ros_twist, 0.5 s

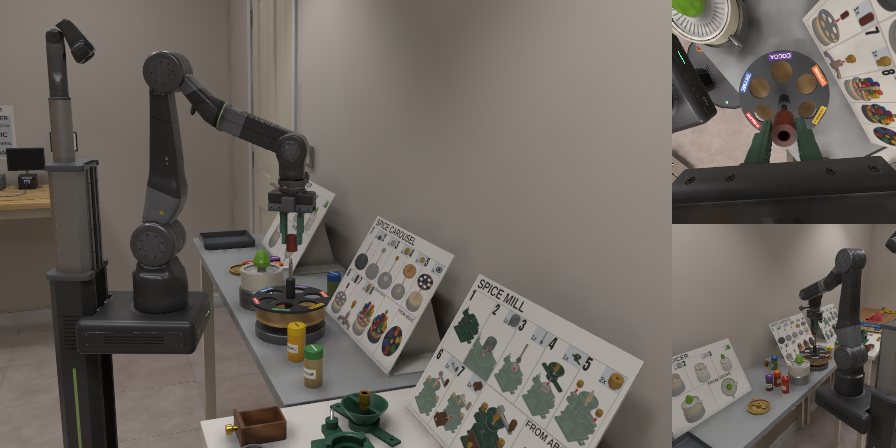R 413 -98 243, 0 0 -100, 98 -21 0, 27. Camera 474 -1651 641, 3 97 -22, 100 -3 2

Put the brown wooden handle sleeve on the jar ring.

twist: {linear: {x: -0.004, y: -0.015, z: -0.035}, angular: {x: 0.00, y: 0.00, z: 0.00}}
gripper: {position: 0.000}
